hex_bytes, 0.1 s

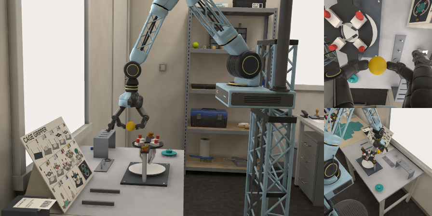R -139 374 1746, -1 100 -1, -100 -1 6, 41, tips 0 -34 158, 30 100 175, 0 30 160, -30 95 176. Base. Camera 574, 0 15 99, 100 -3 0

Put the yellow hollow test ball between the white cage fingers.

8CF6E37DE800800800D4C800800800800800800800800800800800800800800800
